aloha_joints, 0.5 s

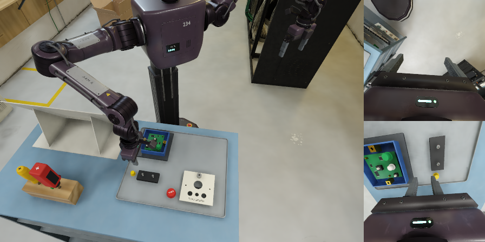R joints 116 64 -130 104 -71 7 -104, 448 -351 75, 0 0 -100, 79 -62 0, 34. L joints 7 134 -8 109 -74 41 109, 366 463 292, 0 0 -100, 0 100 0, 110. Torso joints 775. Base. Camera 900 -367 822, -57 28 -78, 45 89 -1
[0.119, 2.337, -0.137, 1.896, -1.300, 0.721, 1.896, 1.00, 2.017, 1.110, -2.261, 1.823, -1.246, 0.119, -1.815, 0.31, 0.775, 0.000, 0.000, 0.000]

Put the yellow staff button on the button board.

[0.123, 2.336, -0.140, 1.898, -1.300, 0.720, 1.896, 1.00, 1.879, 1.102, -2.225, 1.646, -1.183, 0.105, -1.942, 0.31, 0.776, 0.000, 0.000, 0.000]
